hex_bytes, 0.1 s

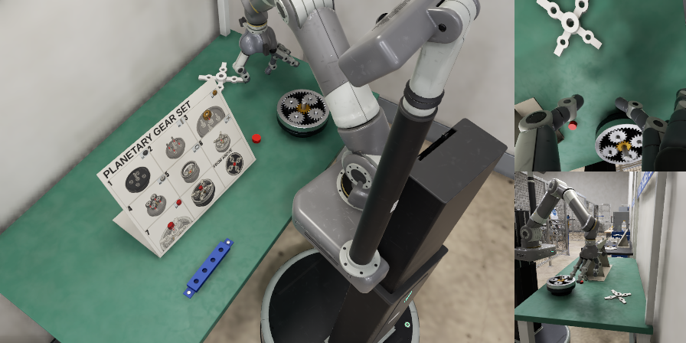R -4 1079 1158, 1 100 0, 89 0 46, 55, tips 0 -42 176, 30 124 157, 0 37 178, -30 123 158. Base. Camera 1199, 0 82 58, 100 1 0

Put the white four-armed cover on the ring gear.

8FF78783A7FF800786A1D800800800800800800800800800800800800800800800
